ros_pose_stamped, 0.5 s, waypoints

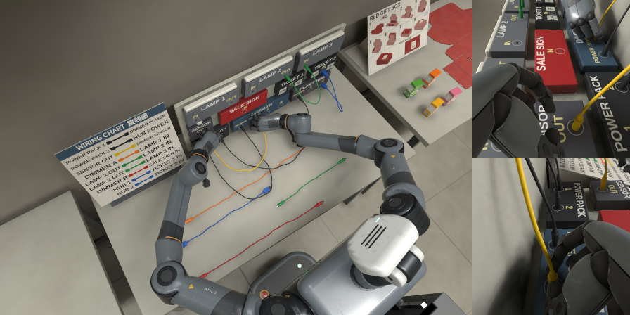R 723 -240 40, 79 -2 -61, 20 95 23, 0, tips 14 35 106, 25 55 109, 6 45 63, -14 42 56. L 719 23 189, 79 -11 -61, -3 98 -22, 9, tips 17 -29 108, 26 -64 109, 6 -44 75, -13 -40 67. Base. Camera 162 286 1279, 34 -26 -90, -60 -80 0
right_pose: {position: {x: 0.7229, y: -0.2396, z: 0.0399}, orientation: {x: 0.142, y: 0.886, z: 0.059, w: 0.437}}
right_gripper: {position: 0.0000}
right_thumb: {thumb_x: 0.0144, thumb_y: 0.0350, thumb_z: 0.1061}
right_index: {index_x: 0.0246, index_y: 0.0550, index_z: 0.1093}
right_middle: {middle_x: 0.0056, middle_y: 0.0451, middle_z: 0.0634}
right_ring: {ring_x: -0.0135, ring_y: 0.0424, ring_z: 0.0563}
left_pose: {position: {x: 0.7187, y: 0.0232, z: 0.1895}, orientation: {x: -0.062, y: 0.894, z: -0.091, w: 0.434}}
left_gripper: {position: 0.0088}
left_thumb: {thumb_x: 0.0174, thumb_y: -0.0288, thumb_z: 0.1078}
left_index: {index_x: 0.0255, index_y: -0.0640, index_z: 0.1090}
left_middle: {middle_x: 0.0056, middle_y: -0.0441, middle_z: 0.0747}
left_ring: {ring_x: -0.0131, ring_y: -0.0400, ring_z: 0.0668}
base: {forward: 0.0000, left: 0.0000, turn_left: 0.000}

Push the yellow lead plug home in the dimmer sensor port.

right_pose: {position: {x: 0.7229, y: -0.2397, z: 0.0417}, orientation: {x: 0.142, y: 0.885, z: 0.060, w: 0.439}}
right_gripper: {position: 0.0002}
right_thumb: {thumb_x: 0.0142, thumb_y: 0.0331, thumb_z: 0.1063}
right_index: {index_x: 0.0246, index_y: 0.0560, index_z: 0.1095}
right_middle: {middle_x: 0.0056, middle_y: 0.0451, middle_z: 0.0633}
right_ring: {ring_x: -0.0135, ring_y: 0.0425, ring_z: 0.0562}
left_pose: {position: {x: 0.7193, y: 0.0230, z: 0.1889}, orientation: {x: -0.062, y: 0.894, z: -0.090, w: 0.434}}
left_gripper: {position: 0.0093}
left_thumb: {thumb_x: 0.0175, thumb_y: -0.0287, thumb_z: 0.1078}
left_index: {index_x: 0.0256, index_y: -0.0639, index_z: 0.1090}
left_middle: {middle_x: 0.0056, middle_y: -0.0441, middle_z: 0.0748}
left_ring: {ring_x: -0.0130, ring_y: -0.0407, ring_z: 0.0669}
